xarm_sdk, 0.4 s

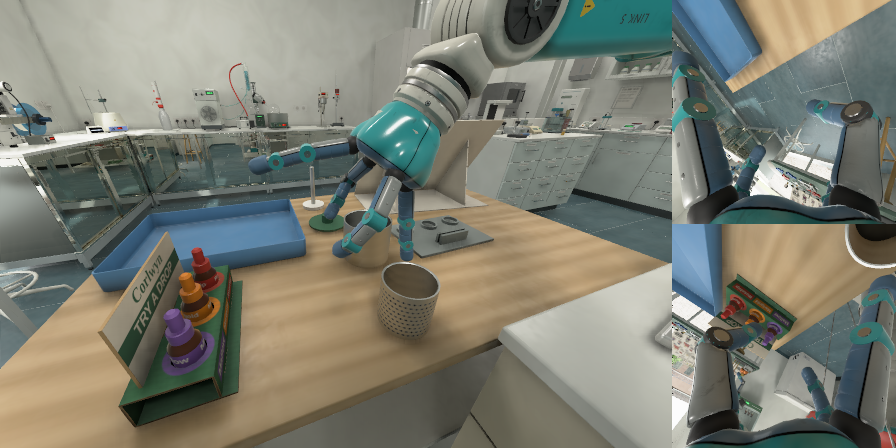R 354 -125 181, 15 55 -82, -96 27 1, 66, tips 0 -39 123, 96 0 109, 0 40 123, -96 0 108. L 438 345 195, 61 -12 -78, -78 -21 -58, 66, tips 0 40 120, 96 0 109, 0 -40 120, -95 0 110. Base. Head -24 27. Camera 160 -37 292, 81 -36 -45, -41 -91 0
right.set_servo_cartesian([353.9, -125.5, 181.1, 179.6, 35.1, -106.1])
right.set_gripper_position(442)
right.move_thumb(0.0, -39.5, 123.2)
right.move_index(96.1, 0.0, 108.7)
right.move_middle(0.0, 39.5, 123.1)
right.move_ring(-96.4, 0.0, 108.2)
left.set_servo_cartesian([437.6, 345.4, 194.8, -143.2, -12.9, -84.4])
left.set_gripper_position(448)
left.move_thumb(0.0, 39.6, 119.9)
left.move_index(96.0, 0.0, 108.7)
left.move_middle(0.0, -40.3, 120.1)
left.move_ring(-95.2, 0.0, 109.5)
base.move(0.0, 0.0, 0.0)
head.move(-24.1, 27.0)

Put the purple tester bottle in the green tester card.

right.set_servo_cartesian([352.5, -138.6, 185.1, 179.4, 35.0, -106.1])
right.set_gripper_position(443)
right.move_thumb(0.0, -39.4, 123.2)
right.move_index(95.6, 0.0, 109.2)
right.move_middle(0.0, 39.6, 123.0)
right.move_ring(-96.1, 0.0, 108.8)
left.set_servo_cartesian([437.7, 345.4, 194.9, -143.2, -12.9, -84.4])
left.set_gripper_position(447)
left.move_thumb(0.0, 39.0, 119.5)
left.move_index(95.9, 0.0, 108.8)
left.move_middle(0.0, -40.4, 120.4)
left.move_ring(-97.1, 0.0, 107.4)
base.move(0.1, 0.0, 0.0)
